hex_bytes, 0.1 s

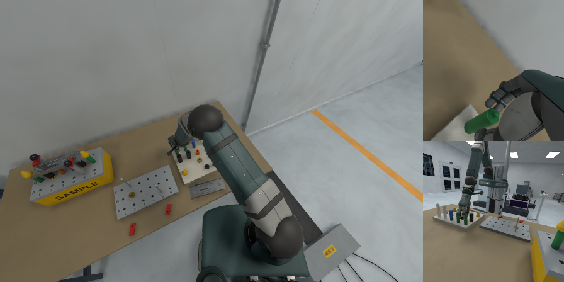R -225 810 533, 0 100 0, -62 0 79, 34, tips 15 22 124, 24 71 125, 6 71 125. Base. Head 0 54. Camera 898, 0 81 59, 100 0 0

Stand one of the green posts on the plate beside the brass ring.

800800800800800800B6D80183D8007FD7C67FE8007B77FD800800800800800
